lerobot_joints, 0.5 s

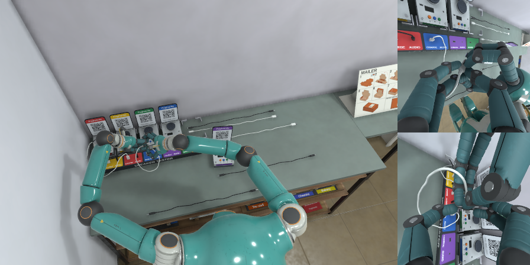R joints 105 15 -62 68 -118 46 -118, 595 271 243, 45 70 -55, 76 2 64, 25, tips 0 -19 130, 12 23 130, -12 23 131. L joints 83 78 -43 80 -64 78 -68, 587 278 261, 24 -58 -78, -10 -81 57, 0, tips 0 9 144, 12 -12 147, -12 3 143. Torso joints 439. Base. Camera -210 173 1388, 58 -12 -80, -22 -97 -1
{"right_j1.pos": 105.1, "right_j2.pos": 14.5, "right_j3.pos": -61.8, "right_j4.pos": 68.0, "right_j5.pos": -118.1, "right_j6.pos": 45.7, "right_j7.pos": -117.8, "right_grip.pos": 20, "right_thumb_x.pos": 0.0, "right_thumb_y.pos": -19.0, "right_thumb_z.pos": 129.6, "right_index_x.pos": 11.5, "right_index_y.pos": 23.4, "right_index_z.pos": 130.0, "right_middle_x.pos": -11.5, "right_middle_y.pos": 23.2, "right_middle_z.pos": 130.6, "left_j1.pos": 83.0, "left_j2.pos": 77.7, "left_j3.pos": -43.4, "left_j4.pos": 80.5, "left_j5.pos": -63.7, "left_j6.pos": 78.2, "left_j7.pos": -67.8, "left_grip.pos": 0, "left_thumb_x.pos": 0.0, "left_thumb_y.pos": 9.0, "left_thumb_z.pos": 144.4, "left_index_x.pos": 11.5, "left_index_y.pos": -12.4, "left_index_z.pos": 147.4, "left_middle_x.pos": -11.5, "left_middle_y.pos": 3.0, "left_middle_z.pos": 143.4, "t1.pos": 439.0, "forward.pos": 0.0, "left.pos": 0.0, "turn_left.pos": 0.0}

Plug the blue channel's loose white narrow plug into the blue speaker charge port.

{"right_j1.pos": 105.2, "right_j2.pos": 14.2, "right_j3.pos": -61.8, "right_j4.pos": 67.3, "right_j5.pos": -117.9, "right_j6.pos": 45.5, "right_j7.pos": -118.3, "right_grip.pos": 20, "right_thumb_x.pos": 0.0, "right_thumb_y.pos": -21.5, "right_thumb_z.pos": 129.7, "right_index_x.pos": 11.5, "right_index_y.pos": 20.5, "right_index_z.pos": 130.7, "right_middle_x.pos": -11.5, "right_middle_y.pos": 20.2, "right_middle_z.pos": 130.6, "left_j1.pos": 83.0, "left_j2.pos": 77.5, "left_j3.pos": -43.4, "left_j4.pos": 80.0, "left_j5.pos": -63.6, "left_j6.pos": 78.4, "left_j7.pos": -68.1, "left_grip.pos": 0, "left_thumb_x.pos": 0.0, "left_thumb_y.pos": -3.1, "left_thumb_z.pos": 138.4, "left_index_x.pos": 11.5, "left_index_y.pos": 1.9, "left_index_z.pos": 142.1, "left_middle_x.pos": -11.5, "left_middle_y.pos": 7.0, "left_middle_z.pos": 141.1, "t1.pos": 439.0, "forward.pos": 1.1, "left.pos": 3.3, "turn_left.pos": -1.1}
